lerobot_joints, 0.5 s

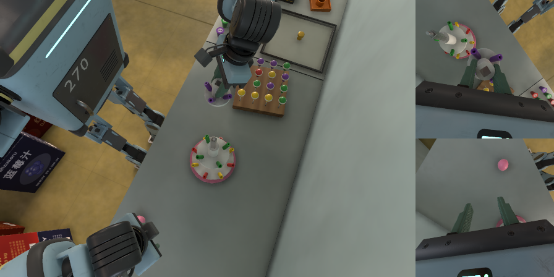R joints 104 68 -94 115 89 -88 -13, 411 -345 1008, 0 -1 -100, -87 49 0, 50. L joints 100 24 -72 92 103 -102 106, 436 66 1103, -23 -16 -96, -57 82 0, 31. Torso joints 491. Base. Camera 532 -232 1609, -13 29 -95, 93 37 -1
{"right_j1.pos": 104.4, "right_j2.pos": 67.6, "right_j3.pos": -93.6, "right_j4.pos": 114.9, "right_j5.pos": 88.5, "right_j6.pos": -87.6, "right_j7.pos": -13.0, "right_grip.pos": 46, "left_j1.pos": 99.8, "left_j2.pos": 23.8, "left_j3.pos": -72.4, "left_j4.pos": 92.1, "left_j5.pos": 103.2, "left_j6.pos": -102.1, "left_j7.pos": 106.4, "left_grip.pos": 29, "t1.pos": 490.8, "forward.pos": 0.0, "left.pos": 0.0, "turn_left.pos": 0.0}

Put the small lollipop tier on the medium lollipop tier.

{"right_j1.pos": 104.5, "right_j2.pos": 67.6, "right_j3.pos": -93.5, "right_j4.pos": 114.9, "right_j5.pos": 88.6, "right_j6.pos": -87.6, "right_j7.pos": -13.0, "right_grip.pos": 46, "left_j1.pos": 105.1, "left_j2.pos": 5.7, "left_j3.pos": -72.3, "left_j4.pos": 71.0, "left_j5.pos": 101.2, "left_j6.pos": -101.4, "left_j7.pos": 112.5, "left_grip.pos": 20, "t1.pos": 490.9, "forward.pos": 0.0, "left.pos": 0.0, "turn_left.pos": 0.0}
